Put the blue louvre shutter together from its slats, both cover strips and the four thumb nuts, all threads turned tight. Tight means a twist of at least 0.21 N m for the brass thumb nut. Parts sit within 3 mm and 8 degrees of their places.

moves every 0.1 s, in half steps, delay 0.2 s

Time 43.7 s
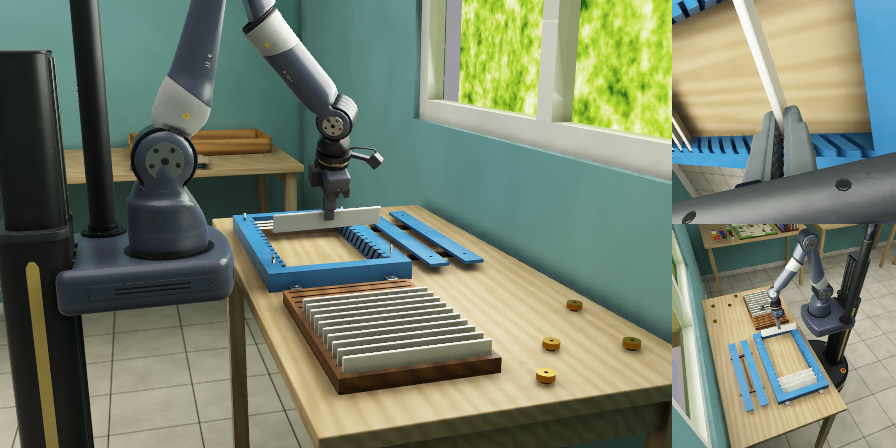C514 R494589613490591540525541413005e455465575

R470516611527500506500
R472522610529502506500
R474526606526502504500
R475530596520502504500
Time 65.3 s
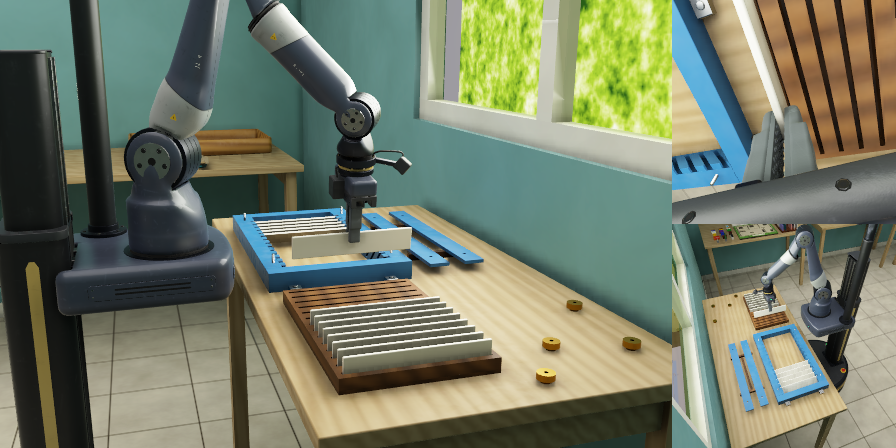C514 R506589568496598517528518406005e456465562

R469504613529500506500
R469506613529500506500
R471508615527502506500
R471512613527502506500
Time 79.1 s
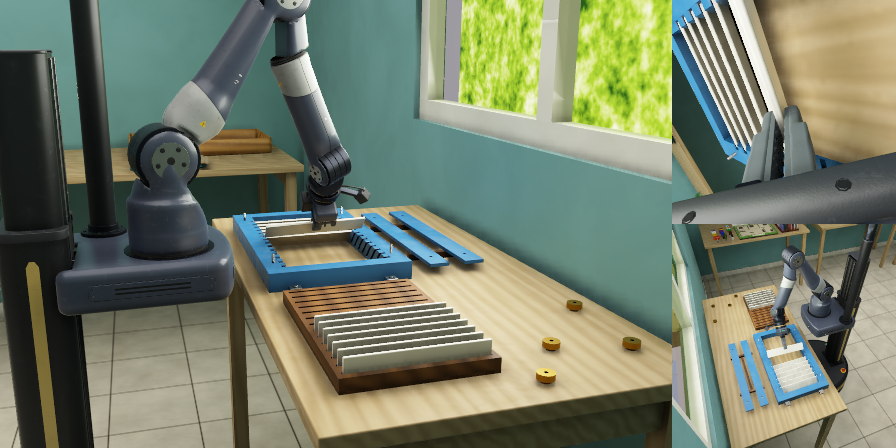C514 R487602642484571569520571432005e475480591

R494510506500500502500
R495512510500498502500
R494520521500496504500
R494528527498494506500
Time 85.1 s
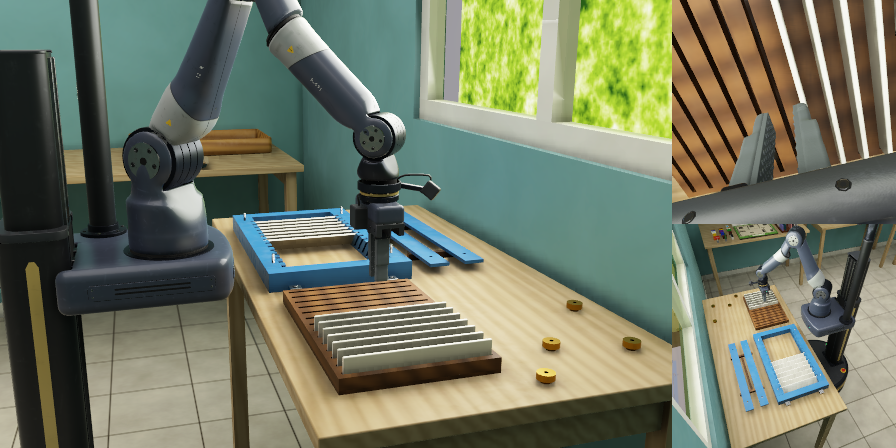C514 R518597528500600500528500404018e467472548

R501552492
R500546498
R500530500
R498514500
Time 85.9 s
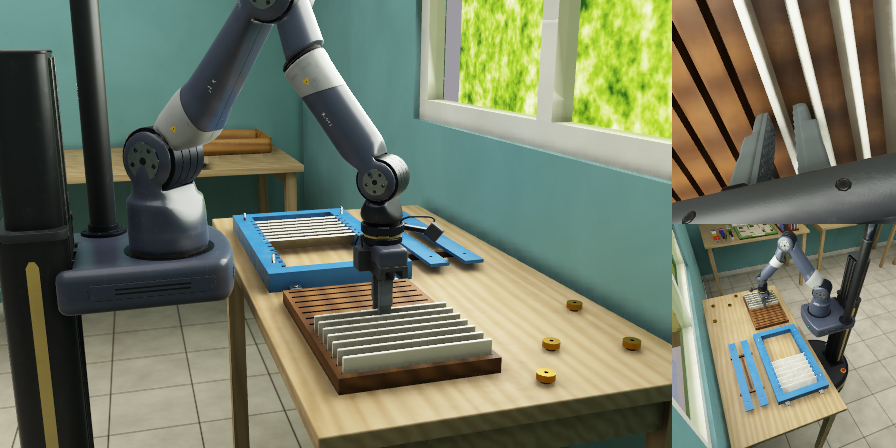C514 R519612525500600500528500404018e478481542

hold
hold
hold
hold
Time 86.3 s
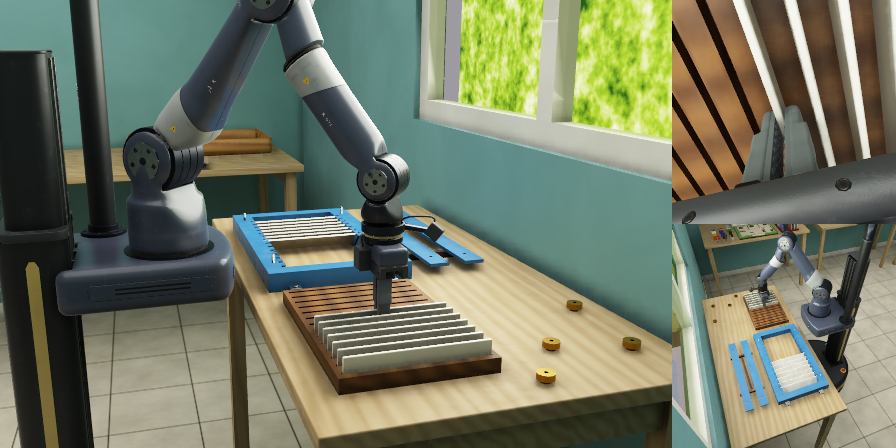C514 R519611525500600500528500404005e478481542

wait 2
R498492502
R498482502
R498466500
R498452502
R495440516
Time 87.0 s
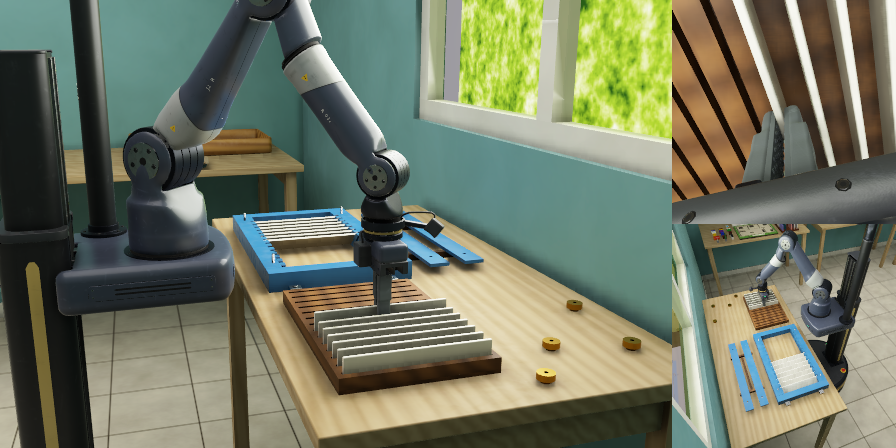C514 R519609525500600500528500404005e477480542

R491432535502500500500
R481438564506500502500
R475450588512500503500
R470466603520500504500
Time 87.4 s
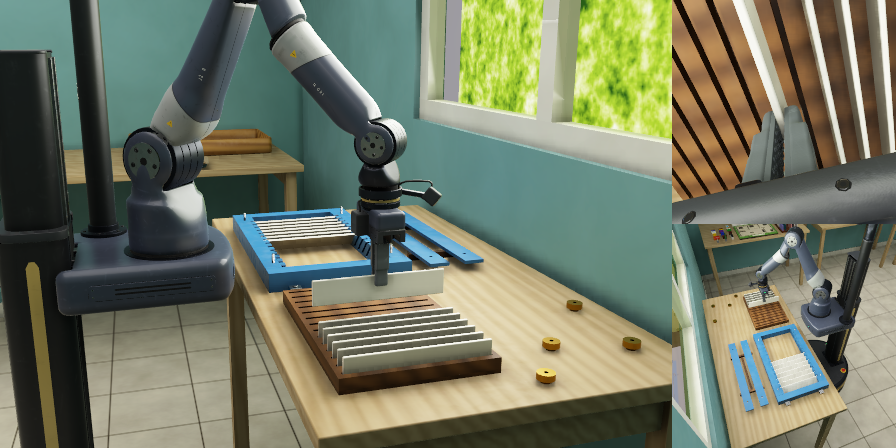C514 R518596530500600501528501404005e469473547

R470478609525500506500
R470488611527500506500
R469492613527502506500
R468496611529502506500
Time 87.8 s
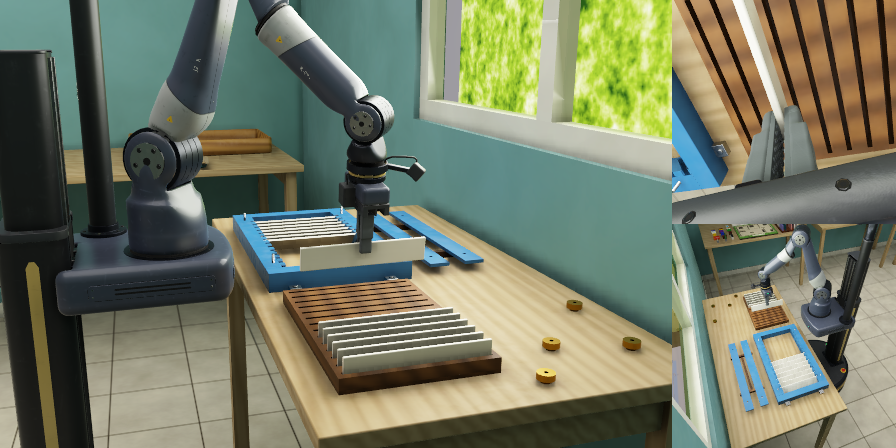C514 R511589552496599515528516405005e461468555

R471500613529500506500
R471504613527500506500
R468508611527500508500
R468510611529500508500
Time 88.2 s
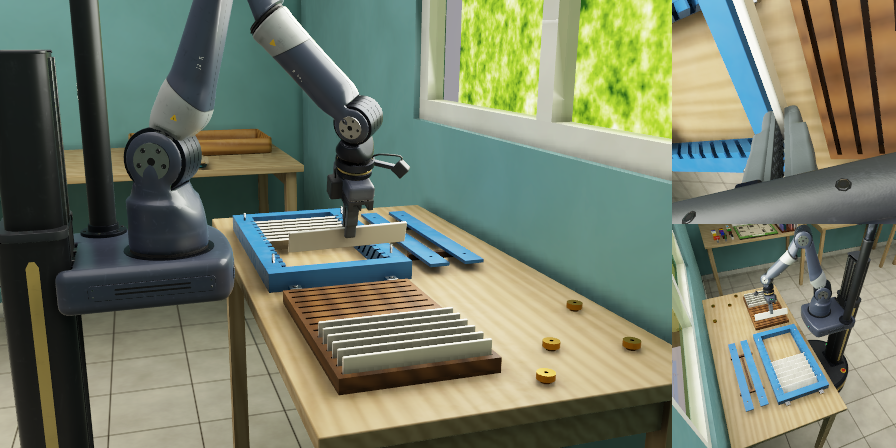C514 R505589576492594534526535410005e459466561

R472512608529502506500
R470514611527502506500
R470518609527502506500
R470522607527500506500
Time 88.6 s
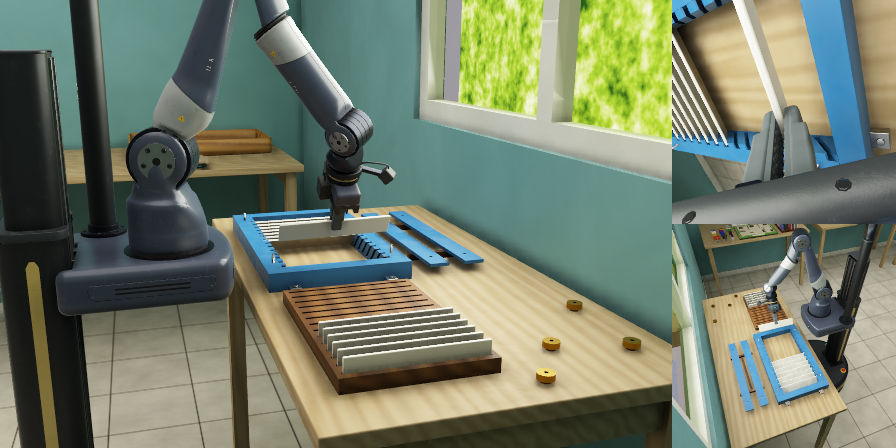C514 R498591600488585551523553418005e462468566

R474524604527500506500
R477528594520502504500
R480530578514502503500
R482530558
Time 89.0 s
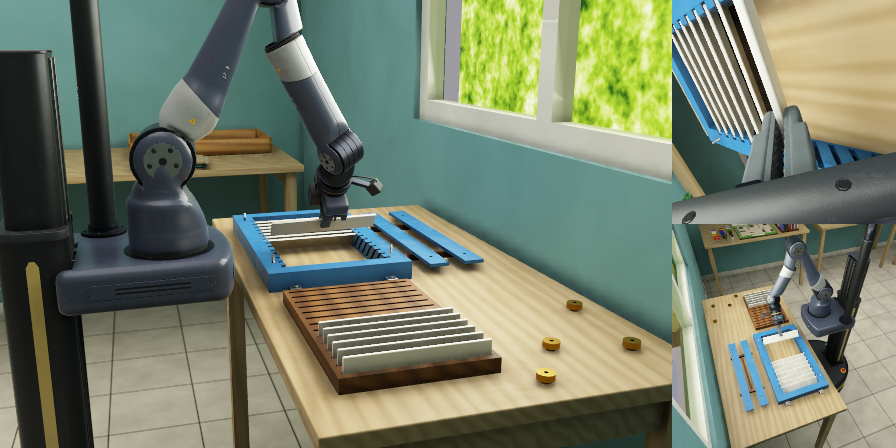C514 R492595623484574566520568429005e470473575

R489526539
R496516520
hold
hold
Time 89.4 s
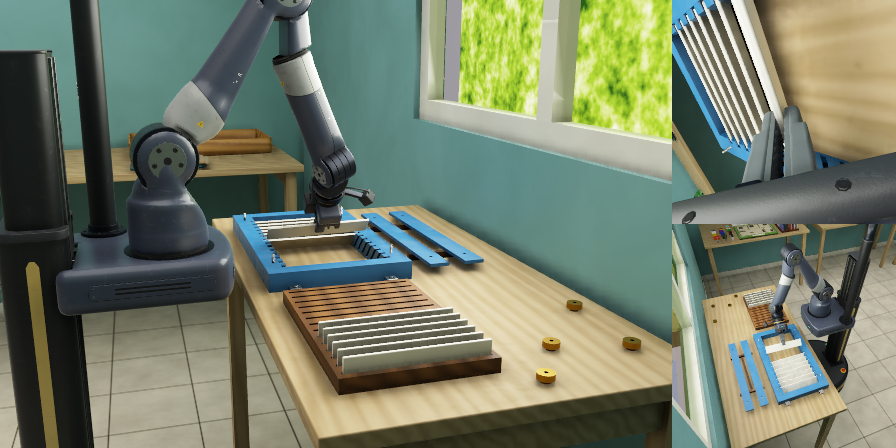C514 R489601634484571569519571432005e476478584

hold
hold
hold
R500500496
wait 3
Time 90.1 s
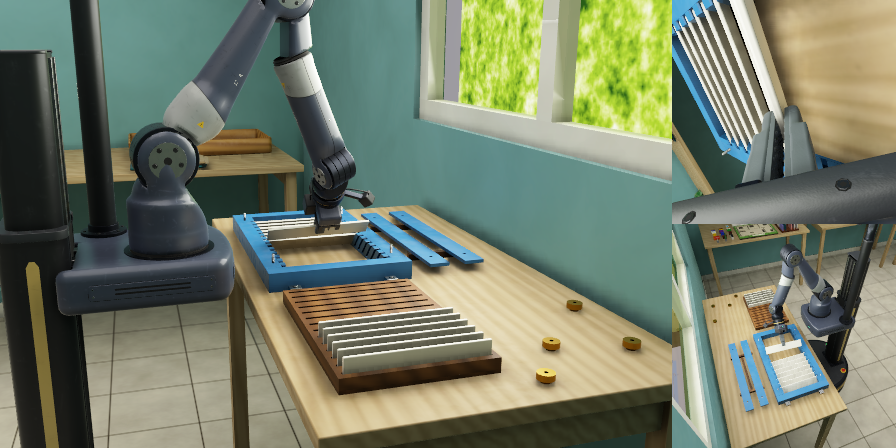C514 R489602634484571569519571432005e477479585

R495508508
R493516517
R493516517
R493510511
R495510508
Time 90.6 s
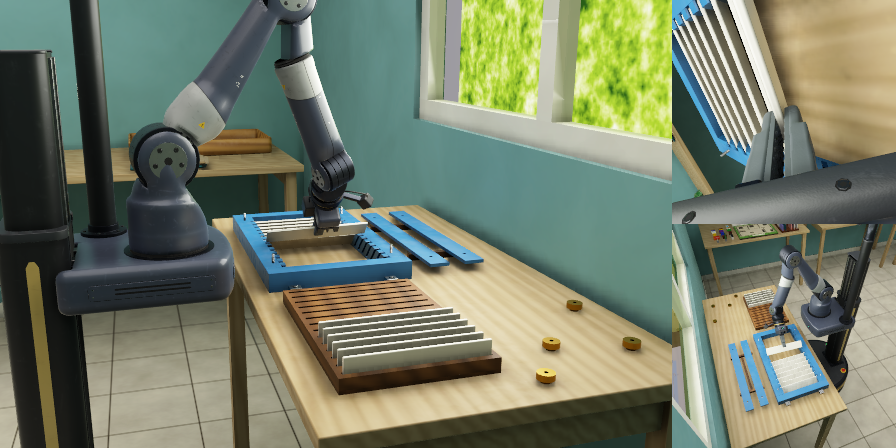C514 R488604636484571569519571432005e478481587

R495512510500498500500
R493520519498496502500
R492528527498494506500
R492530531
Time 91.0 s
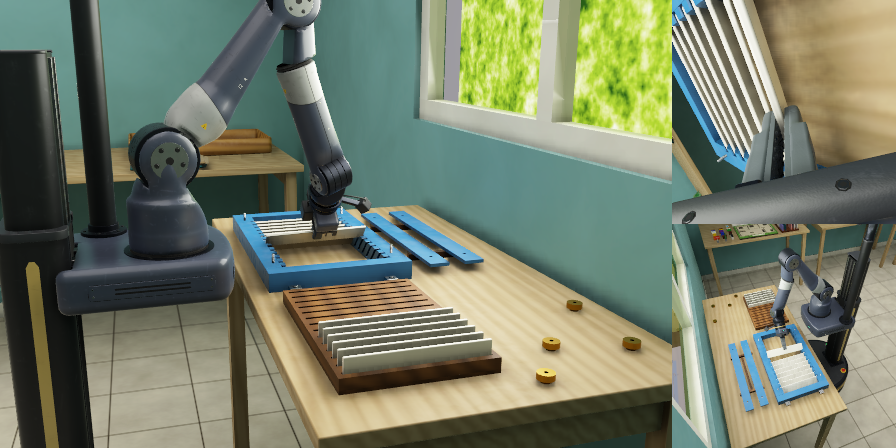C514 R487606639483571569520571432005e479483590

R492528529
R493516517
hold
R500498498
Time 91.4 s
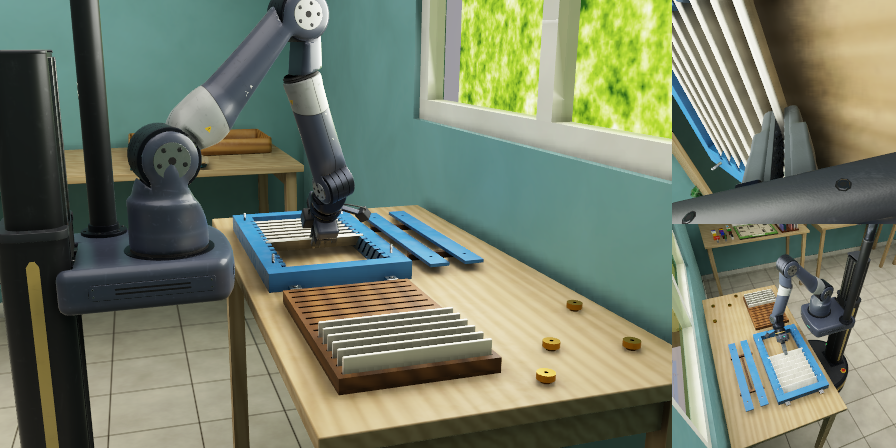C514 R486612644480571568520571432005e483489597

hold
R500500498500500500510
R500500498500500500509
hold
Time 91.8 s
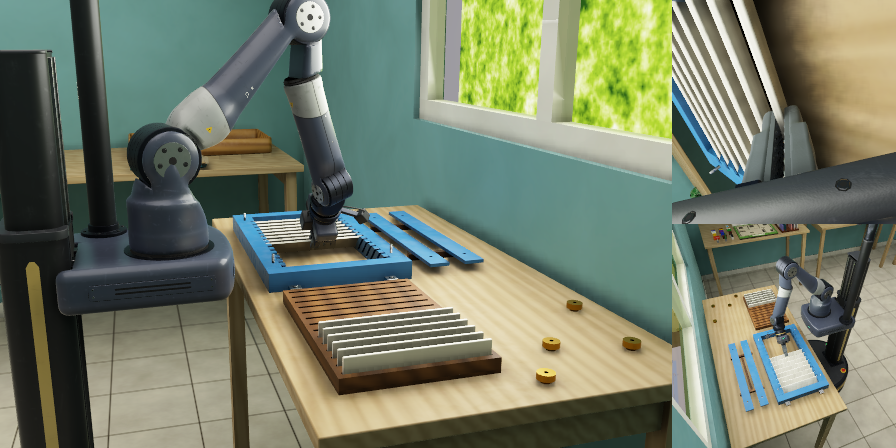C514 R486613646480571568520571432005e483489597

R498498498
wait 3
R505482482
R511464463500500500504
R515454441498500498500
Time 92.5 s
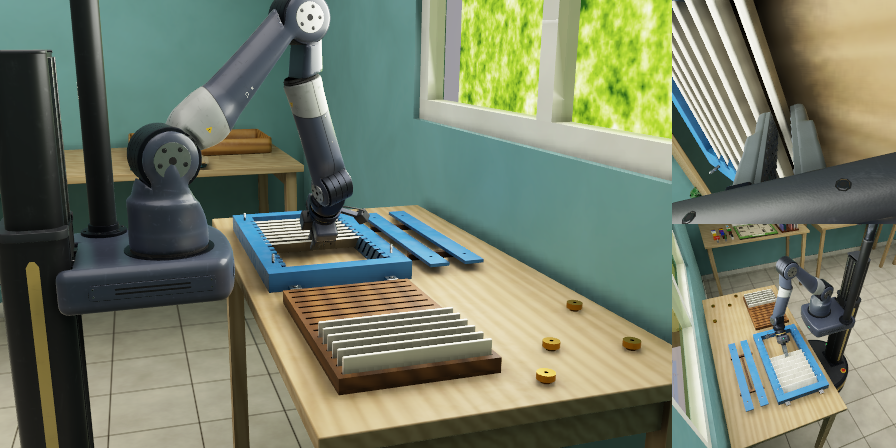C514 R486613646480571568520571432014e483489597

R520456424494500498500
R523462410486500497500
R527470402479500494500
R528476396477500494500
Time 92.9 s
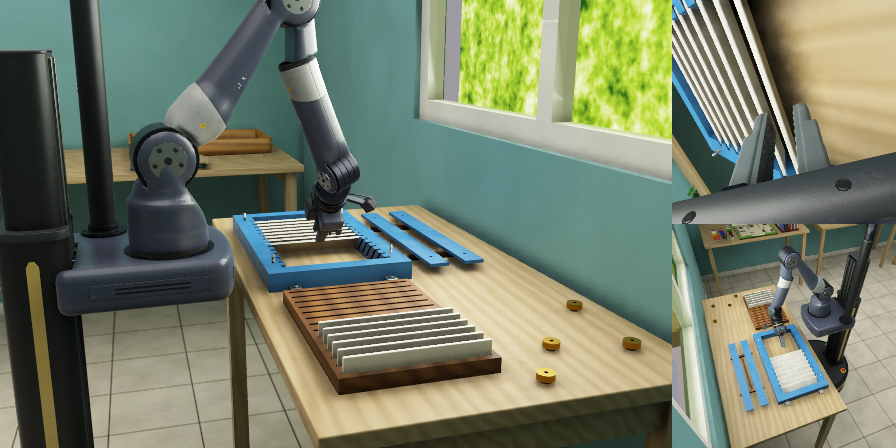C514 R490604632481573565520568430018e479481586

R528480394477500494500
R528482390477500494500
R528486390477500494500
R530488391477498494500
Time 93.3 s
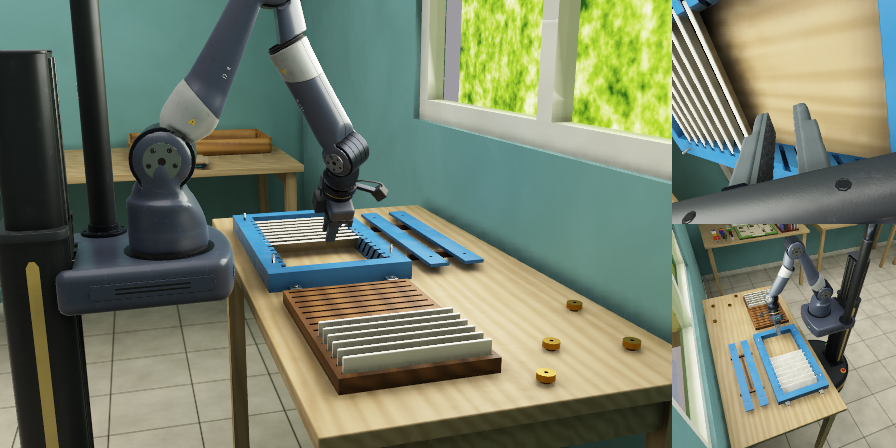C514 R496599610485583553523555420018e472474574

R530488391477498494500
R530490389477500494500
R530492389477500494500
R530492391477500494500
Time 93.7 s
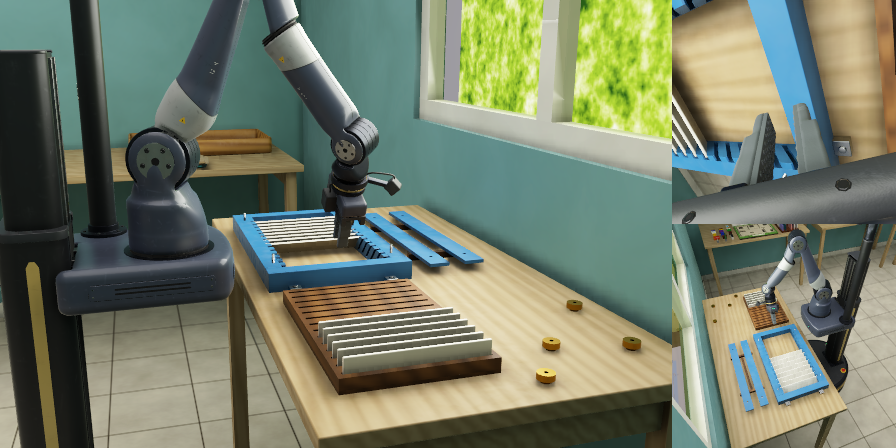C514 R502596586488591539526541413018e467470565

R528494392477500494500
R530494389475500494500
R530494389475500494500
R530496389477500494500
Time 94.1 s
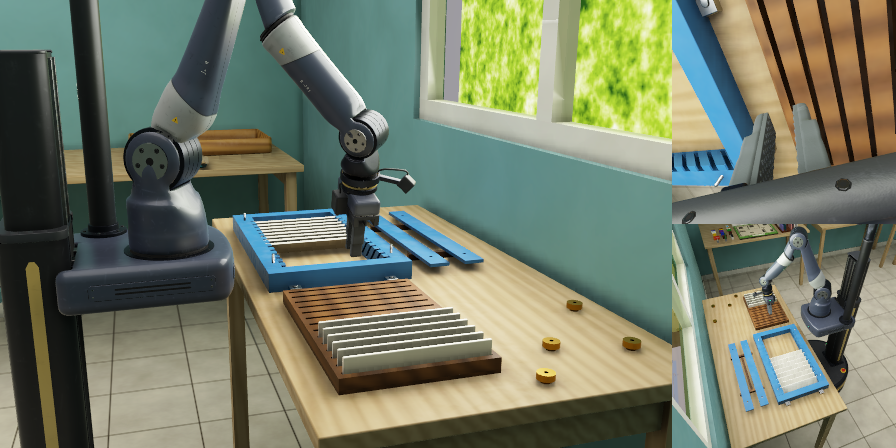C514 R508595566492596527527528408018e464469558

R530496389477500494500
R530498395477498494500
R527498402479498494500
R524500416488500495500
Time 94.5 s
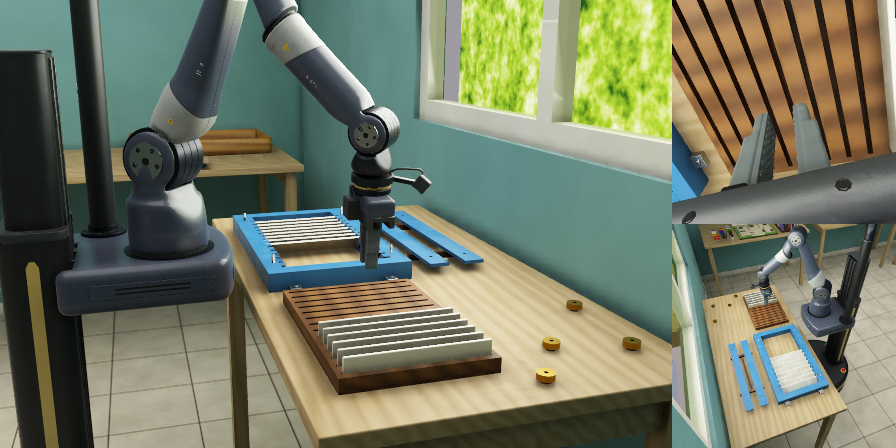C514 R515594539497600509528509404018e465470552

R517502435494500498500
R509502463
hold
hold
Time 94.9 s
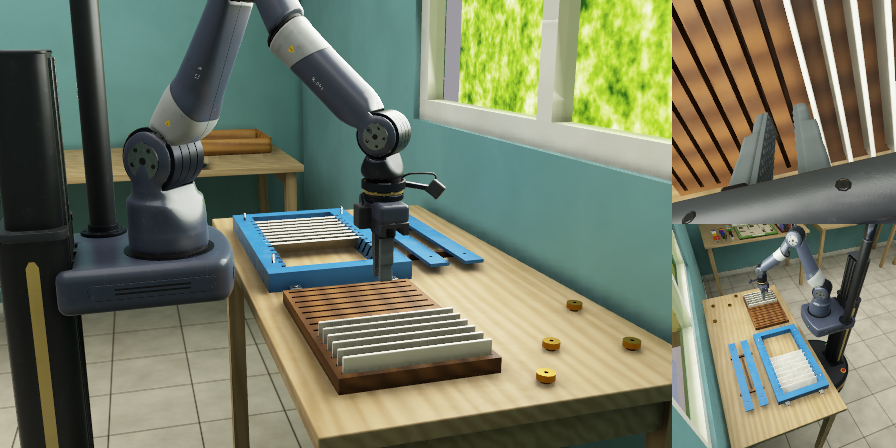C514 R519594523500600501528501404018e467473546

hold
hold
hold
R500498502
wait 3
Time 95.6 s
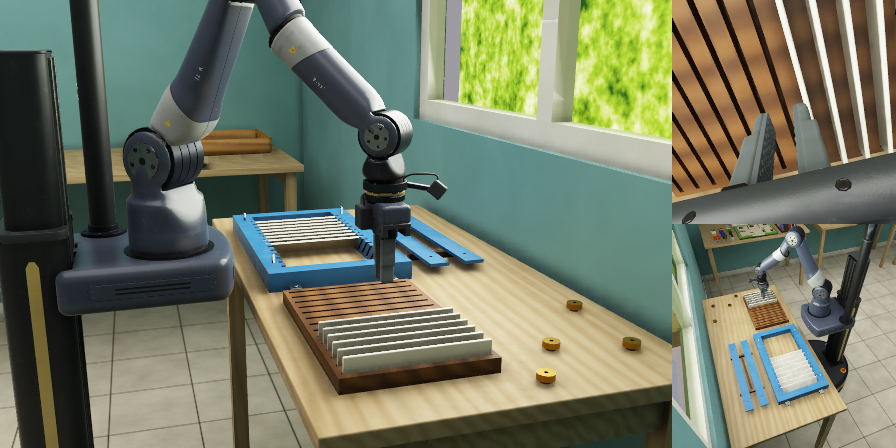C514 R519594523500600501529501404018e467473545

R503520488
R506542475
R506554475
R503554486
R501552492
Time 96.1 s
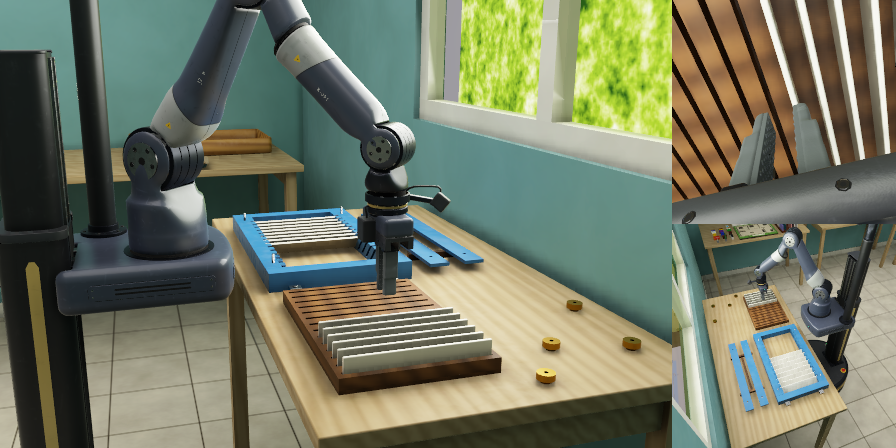C514 R521600520499600501529501404018e470476543

R500544496
R500530500
R498514502
hold
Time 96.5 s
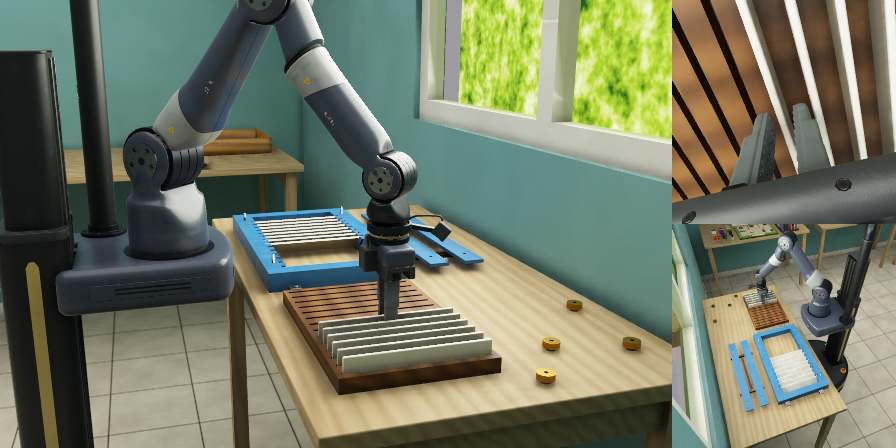C514 R521610518499600501529501404018e477482539

hold
R500498500500502500482
hold
hold
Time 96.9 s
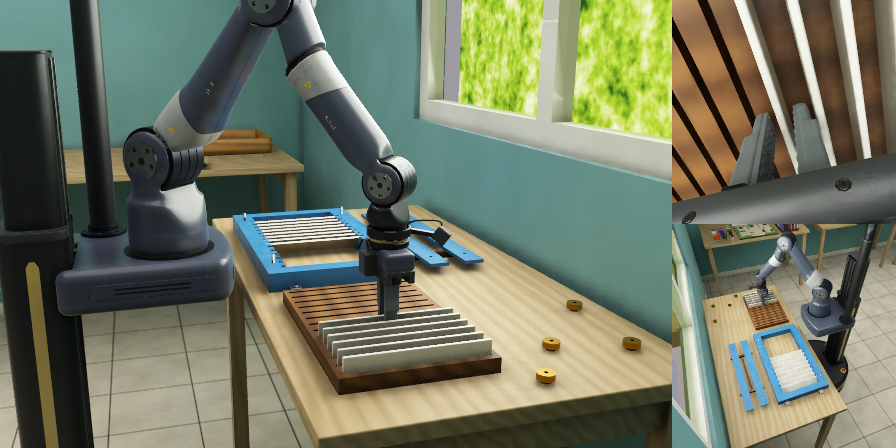C514 R521611518500600501529501404018e478483538

R498500500
hold
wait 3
R498492500
R498482500
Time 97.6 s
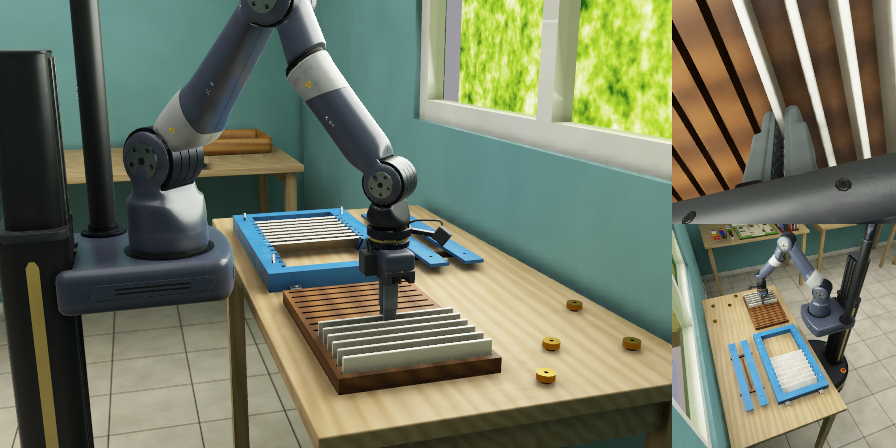C514 R521611518500600501528501404005e478483538

R500466500
R498452502
R495438516
R489432535
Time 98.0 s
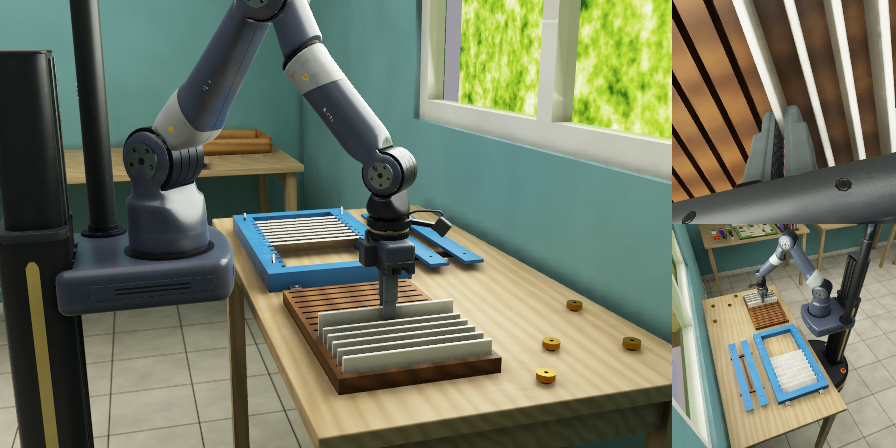C514 R521606518500600501528501404005e476481539

R481438564506500502500
R475452588512500503500
R472466602520500504500
R470478609525500506500
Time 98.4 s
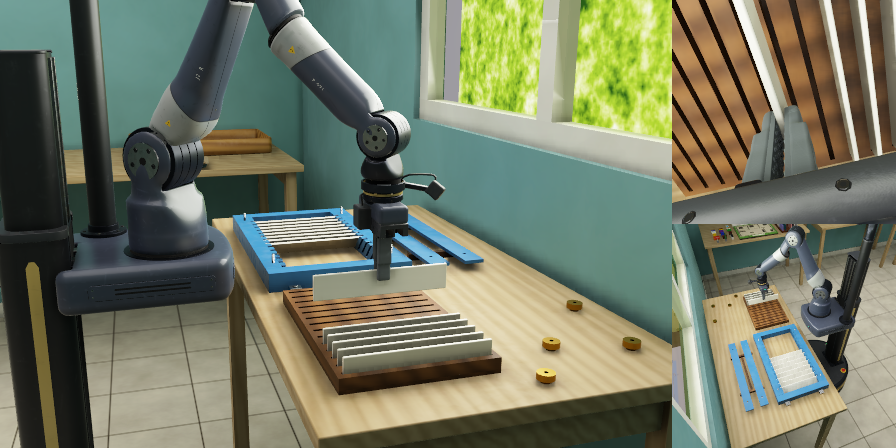C514 R518593528499600503528503404005e467473546

R469486613527500506500
R468492611527500506500
R468498611529500506500
R471502613529500506500
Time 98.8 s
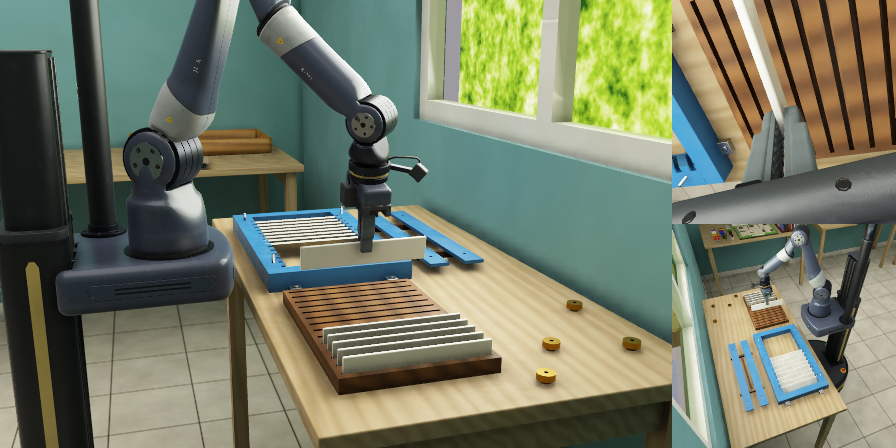C514 R512589548496598517527518405005e461468554

R470504611527500506500
R469506613527500506500
R468508611529502506500
R470512611529502506500
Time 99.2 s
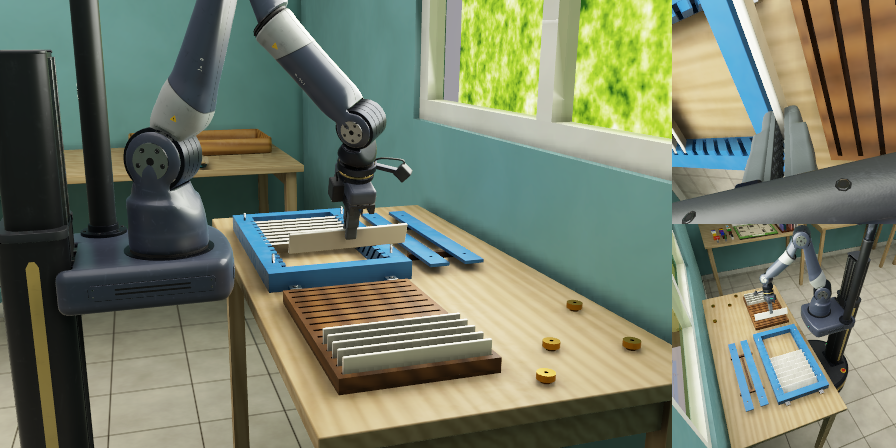C514 R505589575491592538526539412005e460467559

R470516611527500506500
R472518608527500506500
R472522608529500506500
R472524602527502506500
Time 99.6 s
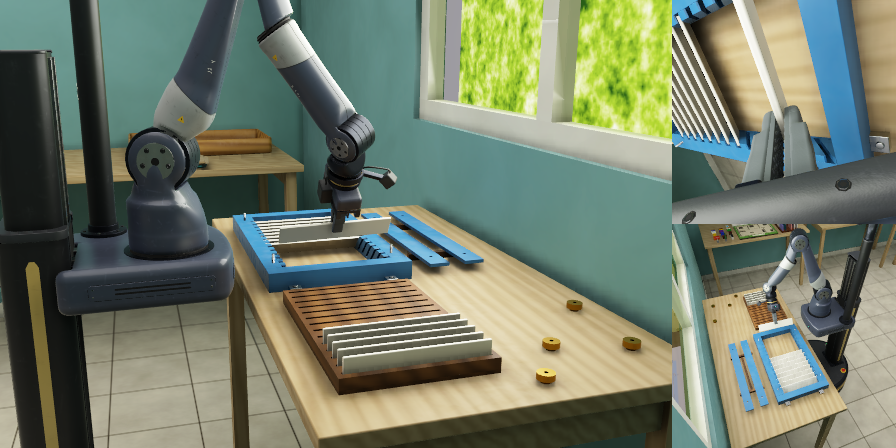C514 R498592599487583555523556421005e464469565

R475528592520502504500
R480530578512500503500
R484530557506500502500
R489526539
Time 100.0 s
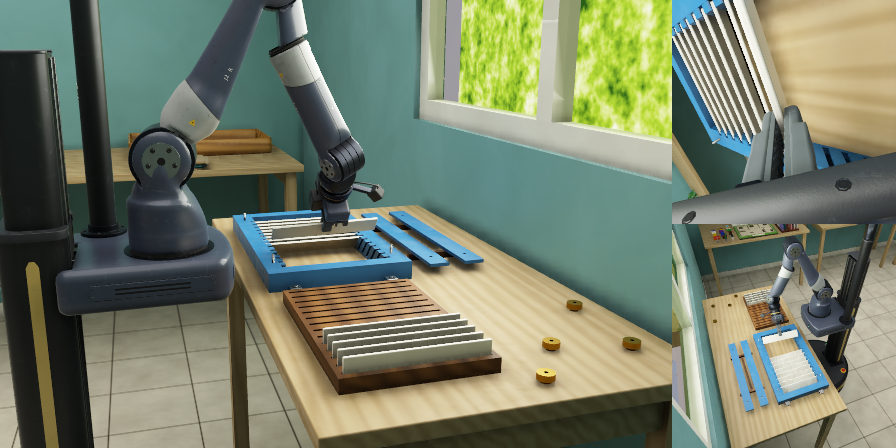C514 R493597620484572568520569431005e473475574

R493516519
hold
R500500498
hold
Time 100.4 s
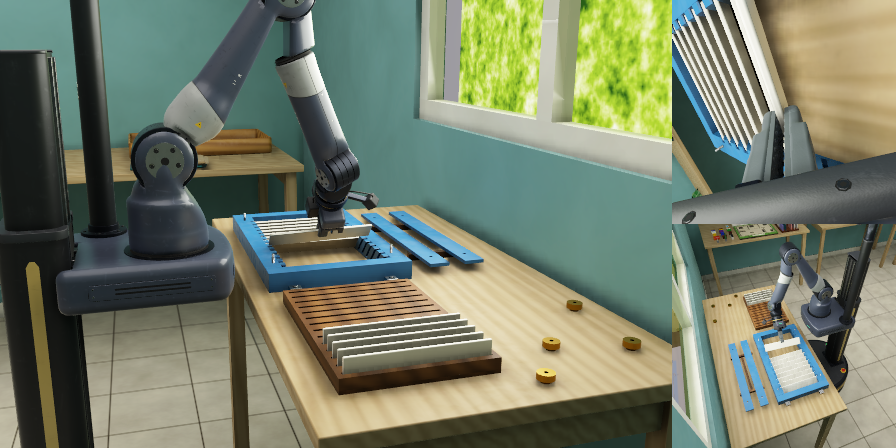C514 R491602628484571569520571432005e478479580

hold
hold
hold
R500498498
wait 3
R498504504
R497510508
R495512508
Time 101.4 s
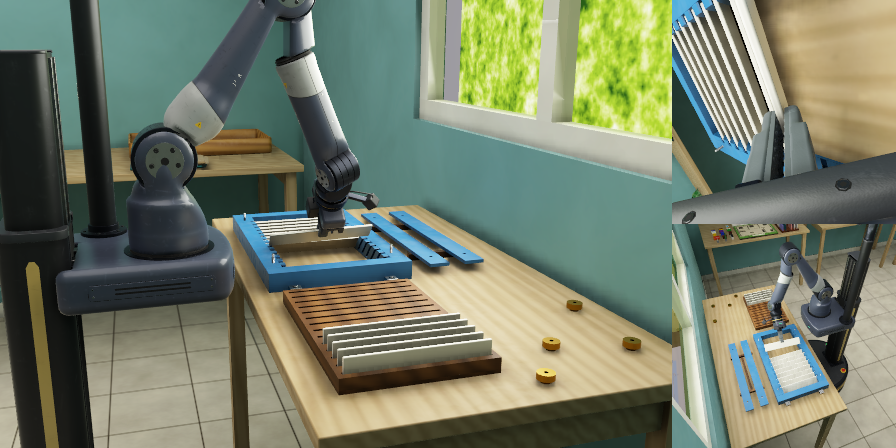C514 R491602627484571569520571432005e478479580

R495510508
R495508508500498500500
R495512512500496502500
R494520521500496504500
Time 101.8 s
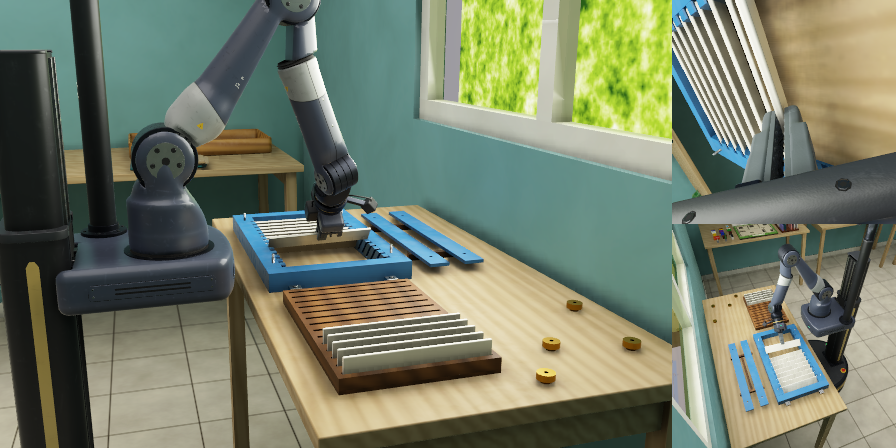C514 R490604630484571569520571432005e480481582

R494528529500496504500
R492530531498496504500
R492528527
R493516517500500500500
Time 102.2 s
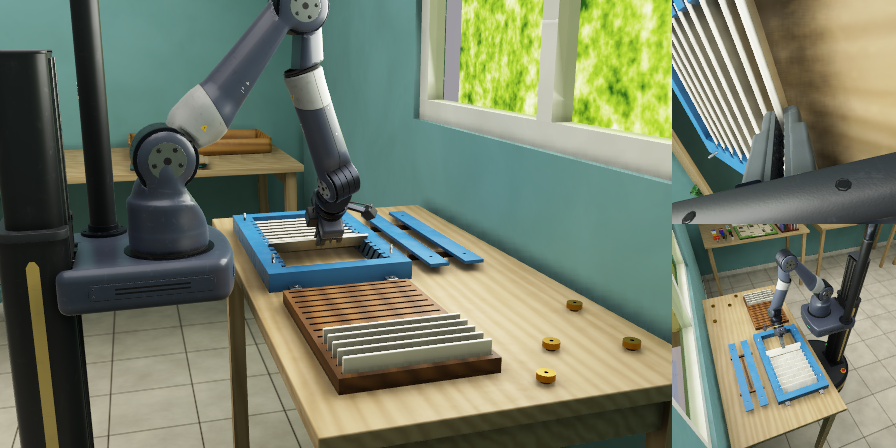C514 R489608634480570568520571432005e483485587

hold
hold
hold
hold
R500500498500500500510
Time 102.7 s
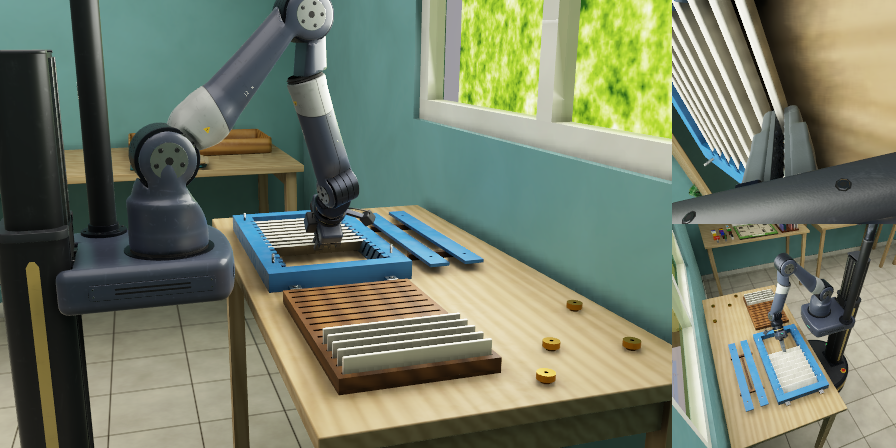C514 R488612638479571568520571432005e485488591

R500500498500500500509
hold
hold
hold
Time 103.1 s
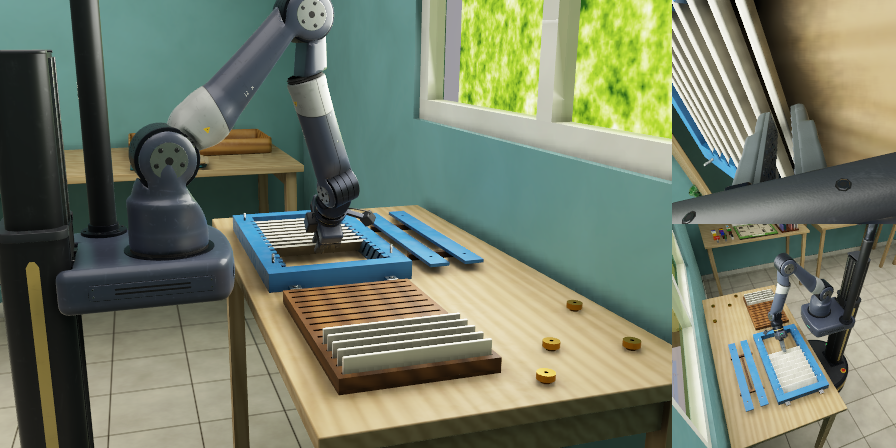C514 R488613638479571568520571432015e485488591

hold
R503482482
R509464463500500500504
R516454443498500498500
R518456426494500498500
R523464412488500497500
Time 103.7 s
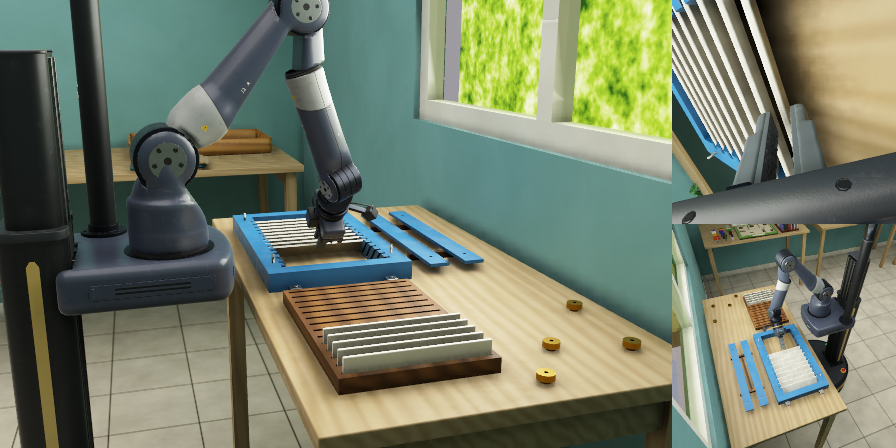C514 R490608633479571567520571432018e483485587

R527470402482500495500
R526476396477500494500
R526480396477500494500
R528484394477500494500
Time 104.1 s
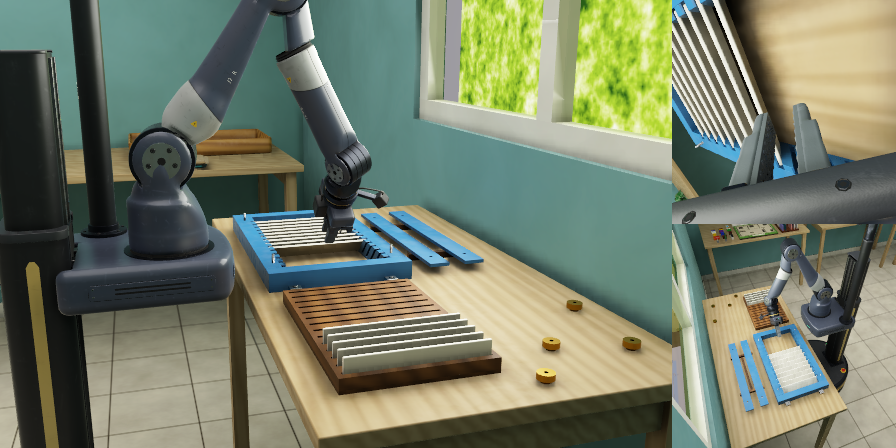C514 R495600613482578560522563425018e476477574

R530488393477500494500
R528490394477500494500
R528488392477500494500
R528490392475500494500
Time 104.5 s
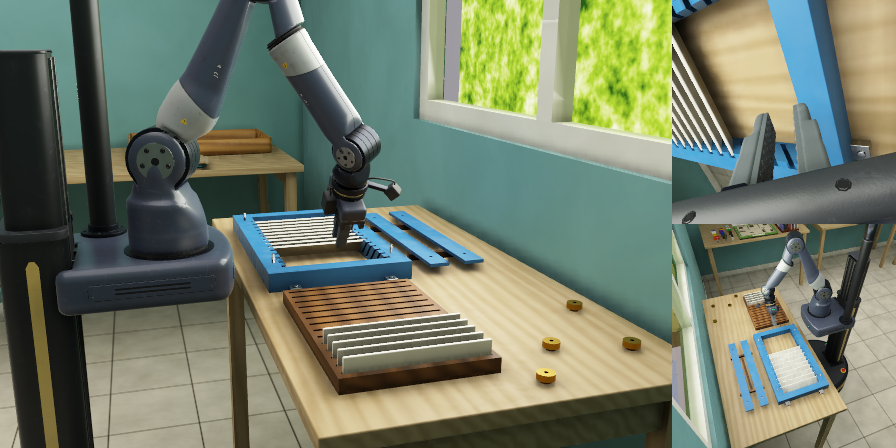C514 R501597591486587547524549416018e470472565

R528492392475498494500
R530494393477498494500
R530494391477500492500
R528496392477500494500
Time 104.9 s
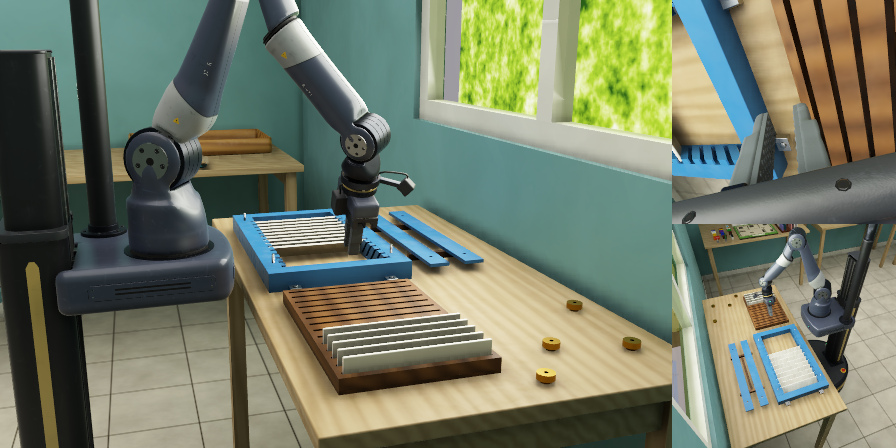C514 R507595570489594534526535410018e466470558

R528496392477500494500
R530496391477500494500
R530496391475500494500
R528498396477500494500
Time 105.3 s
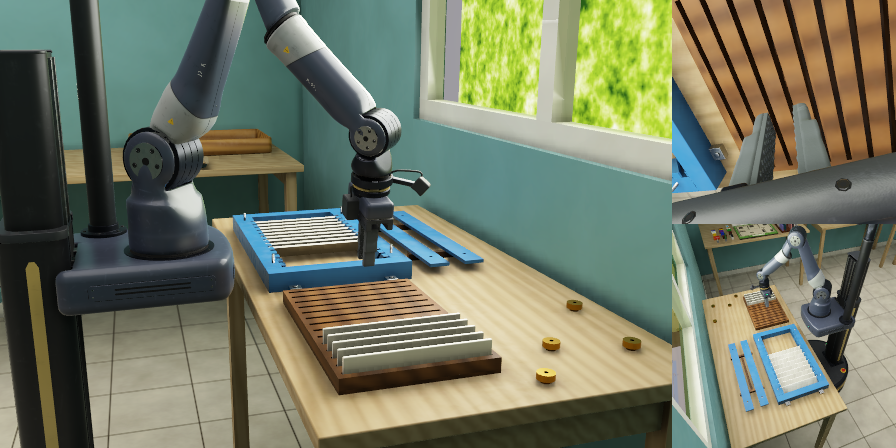C514 R513594547494598518527519406018e466471552

R527500402479500494500
R522502420
R517502438494498498500
R509502465
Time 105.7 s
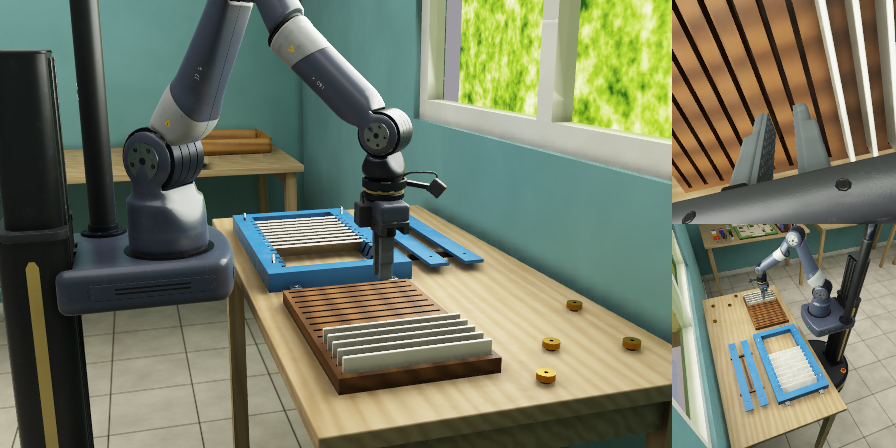C514 R519593525499600503528503404018e467473546

R503500488
hold
hold
hold
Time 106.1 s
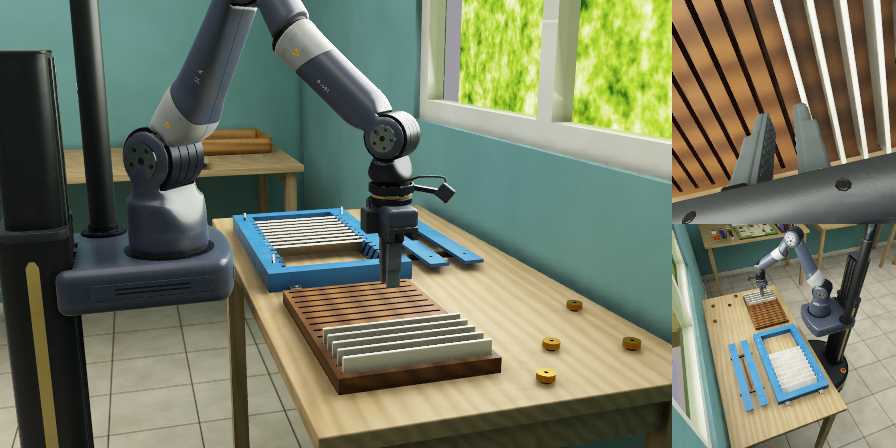C514 R522594516499600500528500404018e469475542

hold
R498500502
R498500504
hold
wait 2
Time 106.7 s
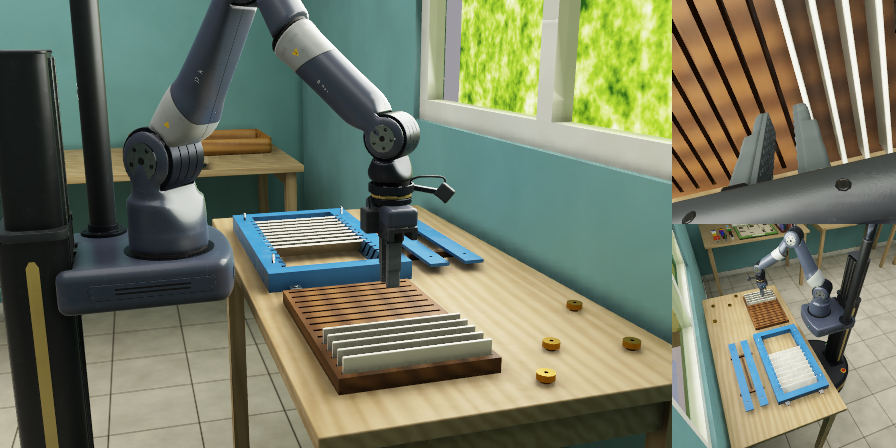C514 R521594516499600500528500404018e469475542

R503520488
R506540475
R506552475
R503554484
R501552492500502498500
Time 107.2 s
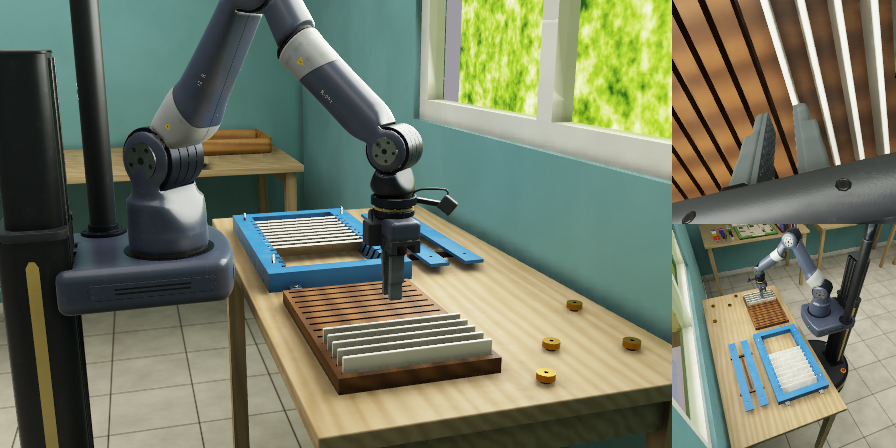C514 R522598514499600500529500404018e472477540

R500546498
R498530500
R498514500
R500502500
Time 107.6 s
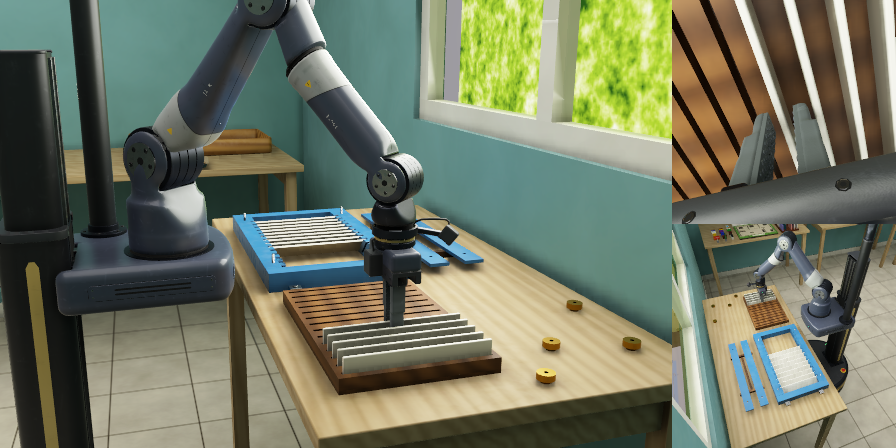C514 R523610512500600501528501404018e477483535

hold
R500498502500500500482
hold
hold
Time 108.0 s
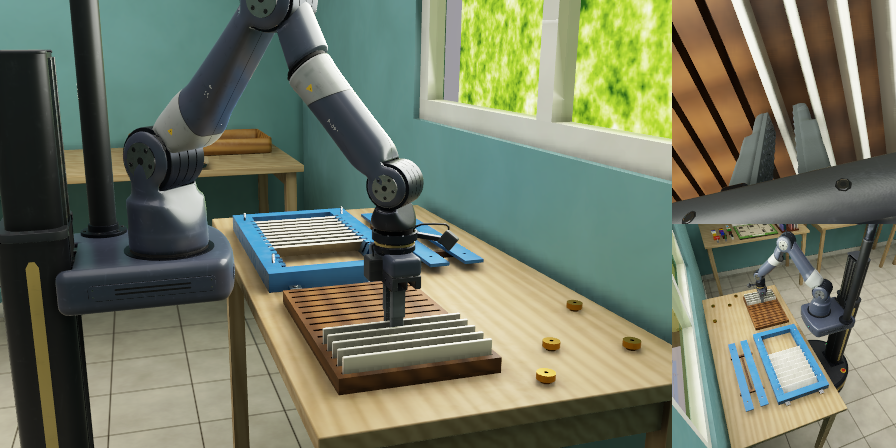C514 R523611512500600500528500404018e479485535

hold
R498500500
hold
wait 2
R498492500
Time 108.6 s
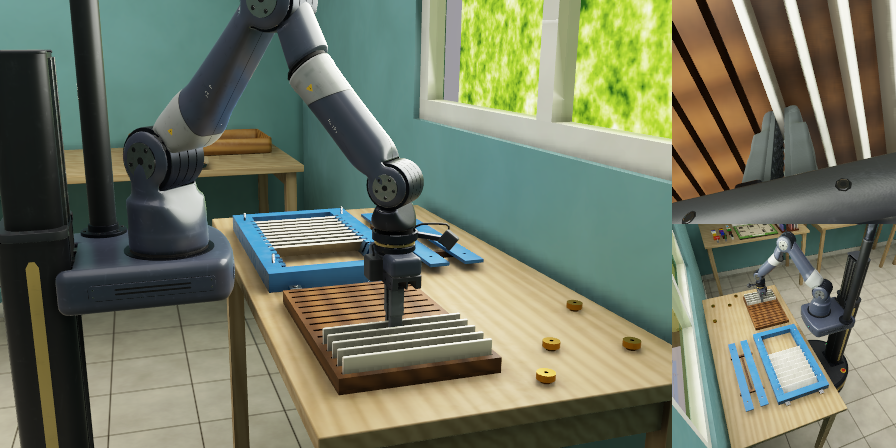C514 R523611512500600500528500404005e479485535

R498482500
R500466500
R498452504
R495440516
R490432533
